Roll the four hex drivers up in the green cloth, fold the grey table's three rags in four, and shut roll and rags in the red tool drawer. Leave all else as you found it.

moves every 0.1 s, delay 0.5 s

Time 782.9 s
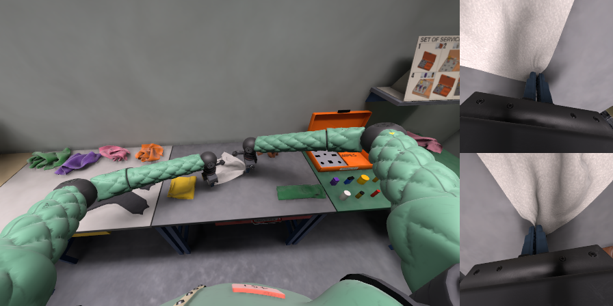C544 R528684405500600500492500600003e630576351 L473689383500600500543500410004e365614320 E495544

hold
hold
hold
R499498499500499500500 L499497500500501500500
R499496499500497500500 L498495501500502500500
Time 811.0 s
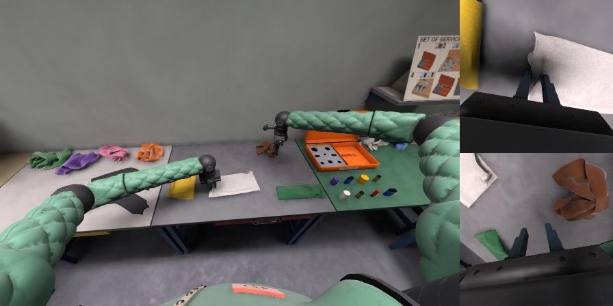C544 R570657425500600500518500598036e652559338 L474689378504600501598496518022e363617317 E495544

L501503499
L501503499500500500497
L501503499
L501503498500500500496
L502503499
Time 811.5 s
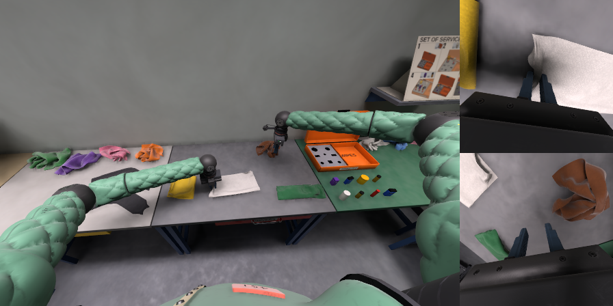C544 R570657425500600500518500598036e652559338 L476689379505600501598495518012e364617317 E495544

L502503499500500500495
L502503499500500500495
L502503498
hold
hold
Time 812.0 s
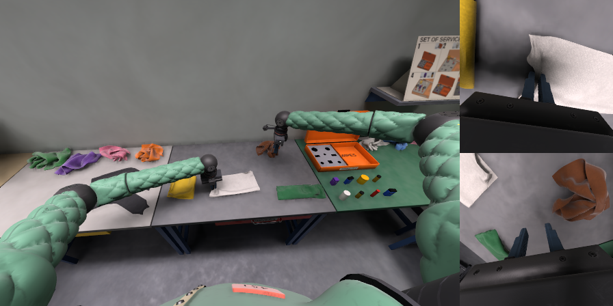C544 R570657425500600500518500598036e652559338 L476689379504600501598496518009e365617318 E495544

hold
hold
hold
L500501499
L501498499500500501500
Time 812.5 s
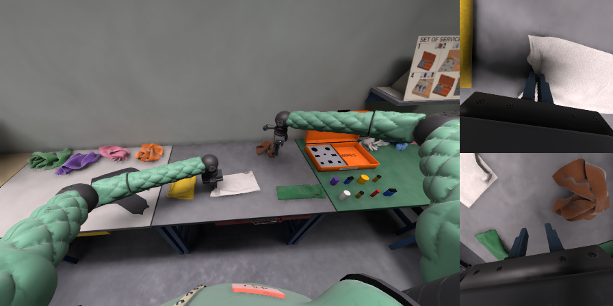C544 R570657425500600500518500598036e652559337 L477689379504600501598496518006e365618318 E495544

L502492499
L503485499499500502500
L504480500499500502500
L506478500500500502500
L507478500500500503500
L509479500499500504500e515491517
L511480501499500505500
L512480502499500505500
L514482502499500504500
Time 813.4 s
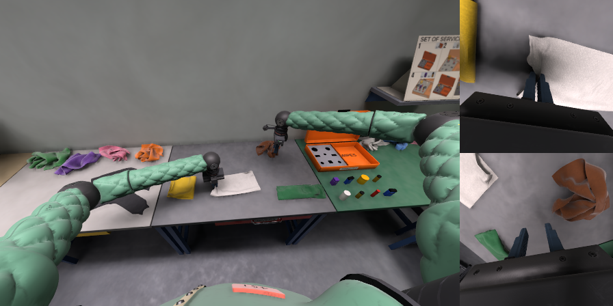C544 R570657424500600500518500598036e652558337 L479684379501600500598499518006e367616321 E495544

L514482502499500504500
L515485502499500504500
L515486502499500505500
L516487502499500505500
L517488502499500505500
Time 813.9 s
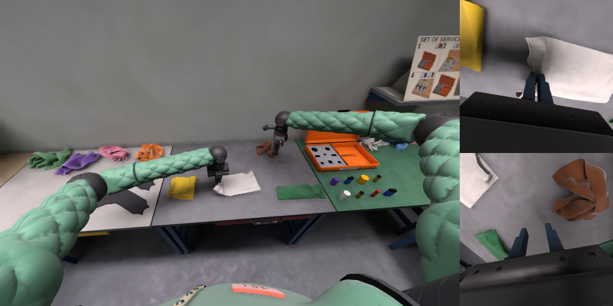C544 R569657424500600500518500598036e652559337 L484674380494600499598506519006e374612328 E495544

L518490502499500505500
L519490502500501505500e529492518
L518492502500501505500e526483520
L515493502499500504500e523478521
L512494502e519484515
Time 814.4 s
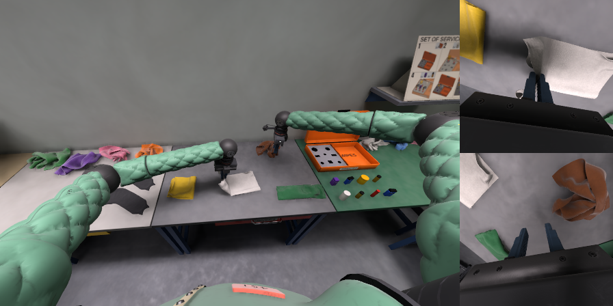C544 R569657424500600500518500598036e652558337 L493667381486599497597515518006e384610336 E495544

L506497501500500501500
hold
L500499498
hold
hold
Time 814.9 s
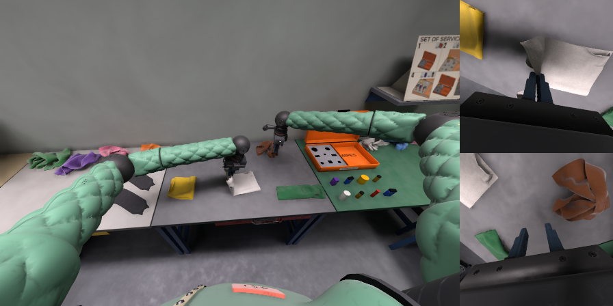C544 R569657424500600500518500598036e652558337 L501663383477597496596523518005e395602344 E495544

hold
hold
hold
hold
L500499499500500501500
